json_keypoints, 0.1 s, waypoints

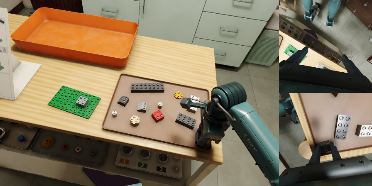R 295 -488 28, 0 0 -100, 94 -35 0, 30. L 332 119 217, 0 0 -100, 0 100 0, 110. Base. Camera 57 -202 589, 61 -17 -78, -19 -98 7
{"right": {"points": [294.4, -487.3, 148.3, 271.3, -478.8, 28.2, 318.4, -496.6, 28.4]}, "left": {"points": [331.9, 119.1, 337.1, 331.8, 184.1, 217.0, 331.9, 54.1, 217.1]}, "base": [0.0, 0.0, 0.000]}

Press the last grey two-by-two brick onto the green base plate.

{"right": {"points": [297.4, -477.7, 177.6, 287.5, -474.2, 57.6, 306.5, -481.4, 57.5]}, "base": [0.2, 0.0, 0.000]}
